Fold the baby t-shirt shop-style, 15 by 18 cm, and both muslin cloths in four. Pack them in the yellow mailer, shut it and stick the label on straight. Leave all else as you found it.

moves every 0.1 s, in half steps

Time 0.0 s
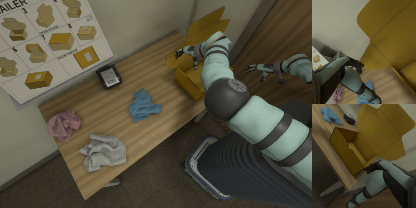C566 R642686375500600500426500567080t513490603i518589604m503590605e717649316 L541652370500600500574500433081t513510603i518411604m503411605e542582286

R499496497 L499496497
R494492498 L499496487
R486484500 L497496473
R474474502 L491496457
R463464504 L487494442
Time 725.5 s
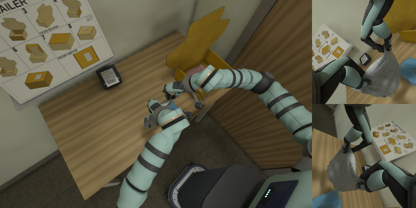C566 R521655327494600505403493525001t513530606i519542605m503543606e613640335 L505655308495600505554507416001t511471605i514458605m504458606e487633222

R528488522499490497500 L537486516498490499500
R529488525499490497500 L537488516498490499500
R529488525498488499500 L540488516498490499500
R532490524498488499500 L542490517499490497500
R534492524499490497500 L543492515499490497500
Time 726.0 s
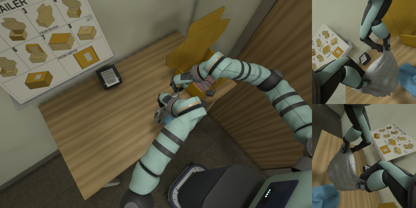C566 R529653334495600503401495515001t513530606i519542605m503543606e621639337 L516653314496600503562505422001t511471605i514458605m504458606e494628232

R533492526499490497500 L545492516500488500500
R533494526499490497500 L543492515500488500500
R528494519498492499500 L536496511499492497500
R518496513498494499500 L527496507499494497500
R509496504 L513496502
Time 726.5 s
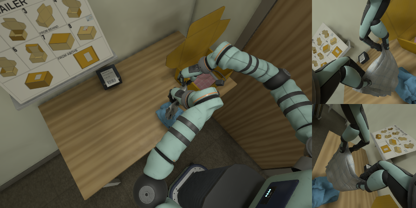C566 R537652341496600501400496507001t513530606i519542605m503543606e628639338 L526652319497600501569503427001t511471605i514458605m504458606e502624240

hold
hold
hold
hold
L501496496
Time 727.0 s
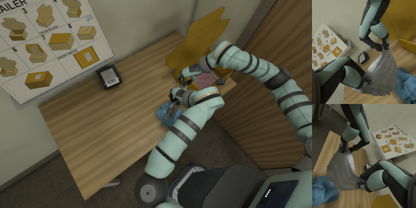C566 R537652341497600501400497506001t513530606i519542605m503543606e628638338 L526652319497600501569503428001t511471605i514458605m504458606e502624240

R499496494 L499496494
hold
hold
hold
hold
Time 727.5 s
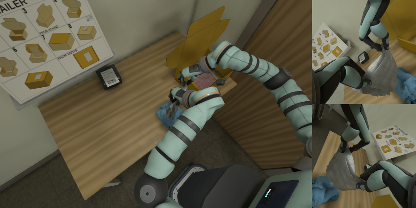C566 R537652341497600501400497506001t513530606i519542605m503543606e628638338 L526652319497600501569503428001t511471605i514458605m504458606e502624240

L501496496
hold
hold
hold
hold
hold
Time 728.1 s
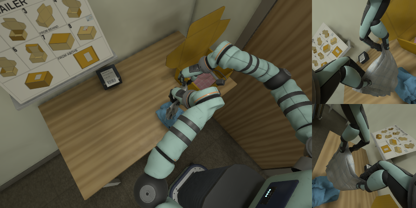C566 R537652341497600501400497506001t513530606i519542605m503543606e628638338 L526652319497600501569503428001t511471605i514458605m504458606e502624240

hold
B503499496
B510497485
B519494470
R498502506 B527491456
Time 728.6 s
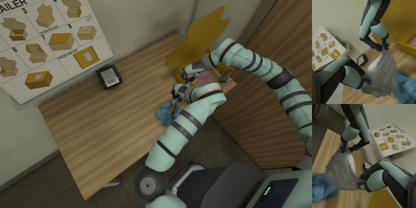C566 R540651344497600502401497510001t513530606i519542605m503543606e632638341 L528651322497600502567504425001t511471605i514458605m504458606e501624249

B535488445
B540486436
B543484430
B544484429
B544484431
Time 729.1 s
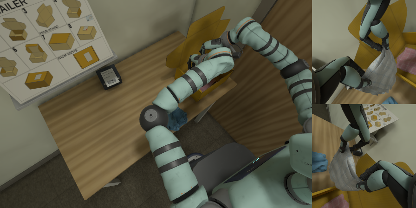C566 R564652377497600502405497532001t513530606i519542605m503543606e654638351 L547652359498600502547503412000t511471605i514458605m504458606e505624294

B540485436
B535487444
B528491455
B520494468
B510496483
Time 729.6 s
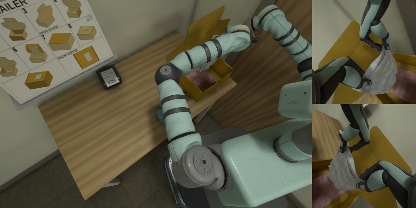C566 R593652401497600502414497552001t513530605i519542605m503543606e673638356 L573652386498600502528503404000t512471605i514458605m504458606e515623328

L495494489
hold
hold
hold
hold
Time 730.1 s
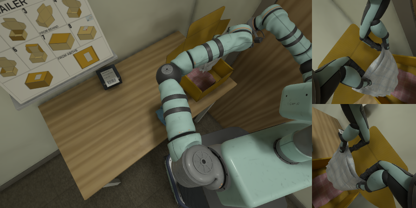C566 R595651401498600503415497553001t513530605i519542605m503543606e674638356 L575651387498600503526503403000t512471605i514458605m504458606e516624330

hold
hold
hold
hold
hold
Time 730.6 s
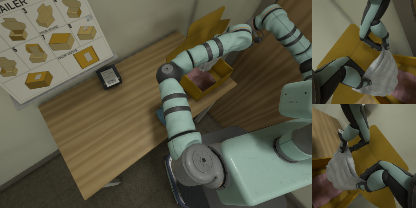C566 R595652402498600503415497553001t513530605i519542605m503543606e674638356 L575652387498600503526503404000t512471605i514458605m504458606e516624330

hold
hold
hold
hold
hold
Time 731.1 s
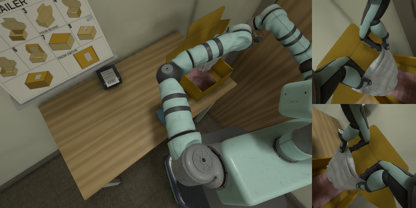C566 R595652402498600503415497553001t513530605i519542605m503543606e674638356 L575652387498600503526503404000t512471605i514458605m504458606e516624330

hold
hold
hold
hold
hold
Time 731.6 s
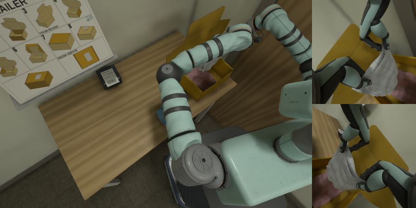C566 R595652402498600503415497553001t513530605i519542605m503543606e674638356 L575652387498600503526503404000t512471605i514458605m504458606e516624330

hold
hold
hold
hold
hold
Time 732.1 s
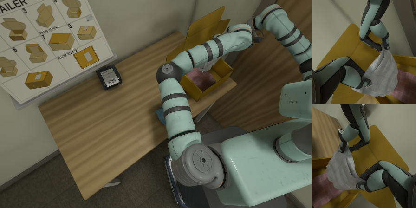C566 R595652402498600503415497553001t513530605i519542605m503543606e674638356 L575652387498600503526503404000t512471605i514458605m504458606e516624330

hold
R497500501502500501500 L497500501502500501500
R494504505503500502500 L494504505503500502500
R492508511507500505500 L492510511507500505500
R493512514509502504500 L490512515508502506500
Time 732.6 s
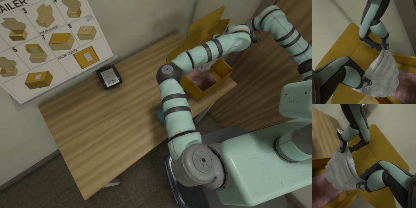C566 R594653403496600504415495553001t513530605i519542605m503543606e674640356 L574653389497600504526505404000t512471605i514458605m504458606e516625330

R491514516509502504500 L490514515508502506500
R490514515508500506500 L491514513508500506500
R490514515508500506500 L491514513509500504500
R491516513508500506500 L490514515509502504500
R489516512508500506500 L490516515508502506500
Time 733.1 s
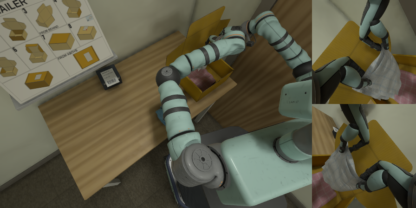C566 R592658409491599513416485553001t513530605i519542605m503543606e672646355 L572658394491599513524515404000t512471605i514458605m504458606e516629329

R489516512509502504500 L491516513508500506500
R489516512509502504500 L489516512508500506500
R489516512508500506500 L489516512509502504500
R489516512508500506500 L488516511511500505500
R489516512510500507500 L488518511510500507500
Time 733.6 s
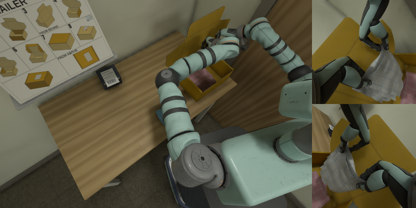C566 R589664413486597520418477552000t513530605i519542605m503543606e670652353 L569664399486597521523524406000t512471605i514458605m504458606e516632329

R489516512510500507500 L489518512508500506500
R489516512508500506500 L489518512508500506500
R489518512509500504500 L488518511508500506500
R488518511511500505500 L488518511509500504500
R488520511510500507500 L489518512511500505500
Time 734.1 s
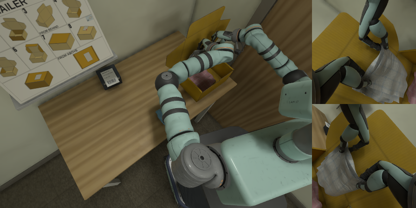C566 R586669418480594528419468549000t513530605i519542605m503543606e668658351 L566669403480594528521532408000t512471605i514458605m504458606e515635329

R490520510508500506500 L490518510510500507500
R492518509508500506500 L493520507508500506500
R494520505510500507500 L492520504508500506500
R493522503509500504500 L493522503508500506500
R493522503506500502500 L495522504507500505500
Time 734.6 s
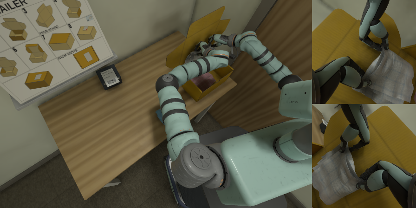C566 R584675421475590535421460547000t513530605i519543605m503543606e666665349 L564675406475590535519540410000t512471605i514458605m504458606e516639328

R496522502505500503500 L496522502
R496522502 L494522501504500501500
R497518501503500502500 L496520499
R497512498 L497514498502500501500
R498504496
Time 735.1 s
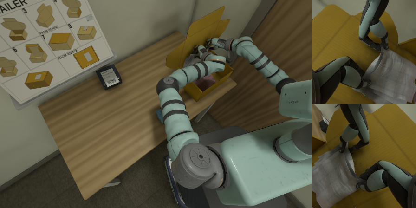C566 R583682422473588538422456545000t513530605i519543605m503543606e665668347 L563682407473589538518543412000t512471605i514458605m504458606e517643327

L499498497
hold
hold
hold
hold
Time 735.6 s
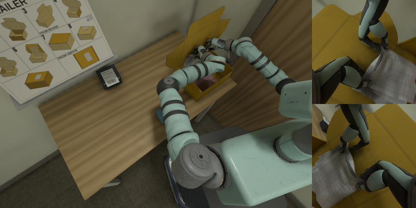C566 R583682422473588538422456545000t513530605i519543605m503543606e665668346 L563683407473588538518543412000t512471605i514458605m504458606e517643327

hold
hold
hold
R501490496498500499500 L499490494498500499500
R501484491497502498500 L501482491497500498500e496486502
R501476488495502497500 L501474488495500497500
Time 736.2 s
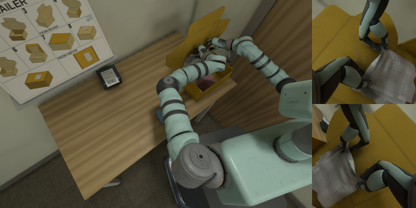C566 R583681421474589537422458546000t513530605i519543605m503543606e666668347 L563681407474589537518542411000t512471605i514458605m504458606e517641328

R502468487493500495500 L500470486493500495500
R503466485492500494500 L503466485492500494500
R504468483492500494500 L503466485492500494500
R506468485492500494500 L504468483492500494500
R504470483492500494500 L506470485492500494500
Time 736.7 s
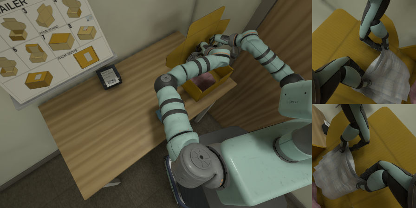C566 R585673418478593531420465549000t513530605i519543605m503543606e668662350 L564673403478593530520535408000t512471605i514458605m504458606e515638328

R506470485492500494500 L506470485492500494500
R506470485492500494500 L506470485492500494500
R509470484490500493500 L507470483492500494500
R509470484490500493500e500480510 L508472481492500494500e501482503
R508472481490500493500 L510472482490500493500
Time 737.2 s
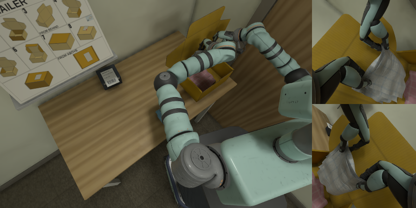C566 R587666414484596523419474552000t513530605i519543605m503543606e669656352 L567666399484596523522526406000t512471605i514458605m504458606e514634329

R508472481490500493500 L510472482490500493500
R510472482490500493500 L508472481492500494500
R510472482492500494500 L509472480492500494500
R509472480492500494500 L509472480490500493500
R509472480490498493500 L509474480490500493500
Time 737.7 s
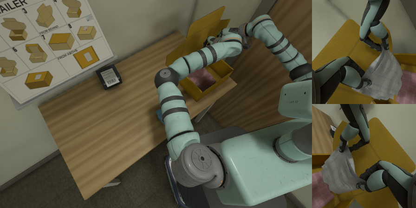C566 R591660409490598514417483554000t513530605i519542605m503543606e671649354 L570659395490598514523516404000t512471605i514458605m504458606e515630329

R512474479490498493500 L509474480490500493500
R510474478490500493500 L510474478490500493500
R512474479490500493500 L513476478490500493500
R512476479490500493500 L512476479492500494500
R510480482493500495500 L508480481493500495500
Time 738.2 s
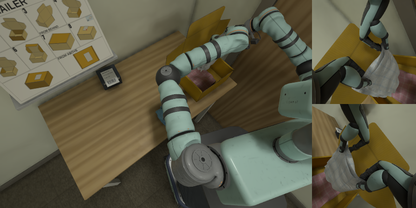C566 R595654404496600505416494554000t513530605i519542605m503543606e673641356 L574653389496600506524506403000t512471605i514458605m504458606e516626330

R505486486495500497500 L506486485495500497500
R501492491 L501490491497500498500
R499494494498500499500
hold
hold
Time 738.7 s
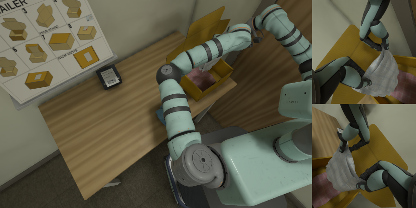C566 R596652402498600503416497555000t513530605i519542605m503543606e674639356 L575652388498600503524503403000t512471605i514458605m504458606e516625330

hold
B498501504
B491503514
B481505528
B472507543
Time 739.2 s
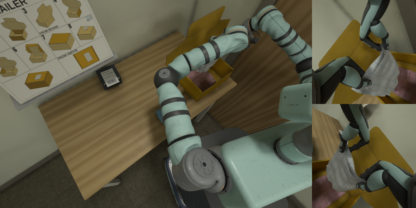C566 R589653399498600502414497551000t513530605i519542605m503543606e670639355 L570653384498600502528503404000t512471605i514458605m504458606e513625322

B464509555
B458510563
B454511569
B453511571
B455510569
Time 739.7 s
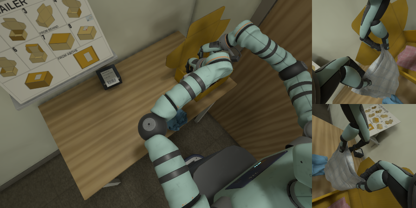C566 R558652369497600502404497529000t513530605i519543605m503543606e647639348 L542652350498600503550503414000t511471605i514458605m504458606e502625278

B458509564
B464509556
B471508544
B480505530
R499500504 B490503516
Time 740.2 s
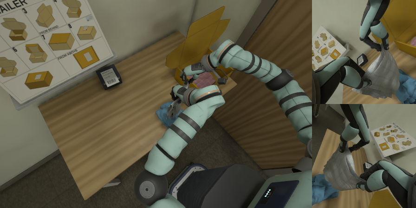C566 R539652342497600502401497510000t513530605i519543605m503543606e629639338 L527651319497600502566504425000t511471605i514458605m504458606e502625242

hold
hold
hold
hold
hold
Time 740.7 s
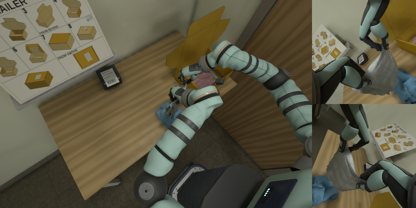C566 R537653343497600501400497509000t513530605i519543605m503543606e629639338 L526652320497600502567503426000t511471605i514458605m504458606e502625241

hold
hold
hold
hold
hold
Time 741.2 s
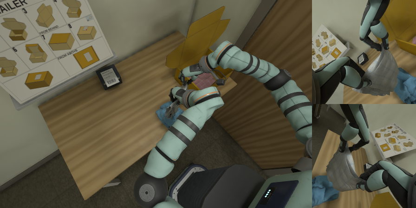C566 R538652342497600501400497509000t513530605i519543605m503543606e629639338 L526652320497600502567503426000t511471605i514458605m504458606e502625240

hold
hold
hold
hold
hold
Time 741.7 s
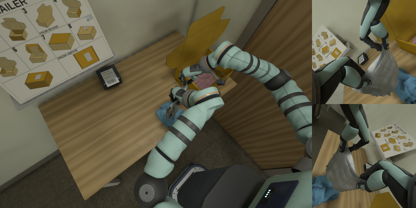C566 R538652342497600501400497509000t513530605i519543605m503543606e629639338 L527652319497600502567503426000t511471605i514458605m504458606e502625240

hold
hold
hold
hold
hold
